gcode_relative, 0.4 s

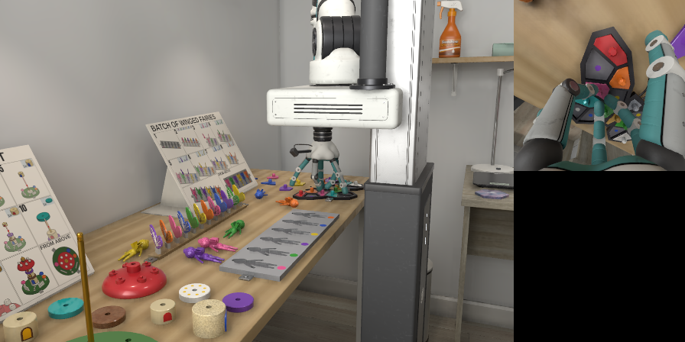R 186 -277 36, 0 0 -100, -20 -98 0, 17, tips 0 -16 145, 96 -31 141, 10 13 145, -10 13 146, -96 -31 142. Base. Camera -257 1154 407, 42 -88 -21, -91 -42 -2

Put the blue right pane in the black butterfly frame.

G91 G1 X60.6 Y-25.2 Z13.3 A-0.1 B-0.3 C20.3 S21.4
M100 (thumb) 0.0 -1.0 0.4
M100 (index) 9.1 -3.6 -7.2
M100 (middle) 0.6 1.1 0.6
M100 (little) -9.4 -2.8 -7.8
